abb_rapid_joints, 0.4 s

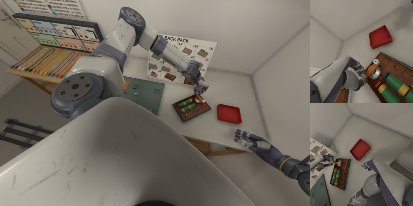R joints 47 69 -70 121 -98 35 -92, 444 -135 146, -18 89 -41, 79 -11 -60, 96, tips 15 -12 123, 21 106 124, 4 106 125, -13 107 122, -28 104 102. L joints 90 43 -120 99 55 -29 46, 573 149 69, 0 0 -100, -83 56 0, 11, tips 16 -32 125, 24 -58 125, 6 -59 126, -10 -42 56, -22 -41 51. Torso joints 755. Base. Head 47 60. Camera 95 49 629, 33 36 -87, 74 -68 0
T_ROB_R: MoveAbsJ [46.5,69.0,-69.9,120.5,-98.2,34.8,-92.1], vmax, fine, tool0;
T_ROB_R: g_MoveTo 96.0;
T_ROB_R: Set_thumb [15.0,-12.1,123.1];
T_ROB_R: Set_index [21.1,105.7,124.2];
T_ROB_R: Set_middle [4.0,106.4,125.3];
T_ROB_R: Set_ring [-12.5,106.7,121.6];
T_ROB_R: Set_little [-28.1,104.4,102.2];
T_ROB_L: MoveAbsJ [89.7,43.0,-119.9,99.3,55.1,-29.1,45.6], vmax, fine, tool0;
T_ROB_L: g_MoveTo 11.2;
T_ROB_L: Set_thumb [16.0,-32.3,124.8];
T_ROB_L: Set_index [23.5,-58.0,125.2];
T_ROB_L: Set_middle [6.1,-59.0,125.7];
T_ROB_L: Set_ring [-9.9,-42.2,56.1];
T_ROB_L: Set_little [-22.0,-41.0,51.4];
Set_torso [755.0];
Set_base [0.0,0.0,0.0];
Set_head [47.3,60.5];

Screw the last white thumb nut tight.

T_ROB_R: MoveAbsJ [46.5,69.0,-70.0,120.4,-98.1,34.7,-92.3], vmax, fine, tool0;
T_ROB_R: Set_thumb [14.9,-12.0,123.1];
T_ROB_R: Set_index [21.1,105.6,124.3];
T_ROB_R: Set_ring [-12.6,106.7,121.6];
T_ROB_R: Set_little [-28.1,104.3,102.2];
T_ROB_L: MoveAbsJ [83.2,42.7,-111.0,103.3,39.9,-47.7,72.2], vmax, fine, tool0;
T_ROB_L: g_MoveTo 24.6;
T_ROB_L: Set_thumb [16.0,-25.9,123.8];
T_ROB_L: Set_index [23.4,-65.8,125.0];
T_ROB_L: Set_middle [6.1,-66.4,125.0];
T_ROB_L: Set_ring [-9.8,-39.5,61.0];
T_ROB_L: Set_little [-21.1,-40.2,54.7];
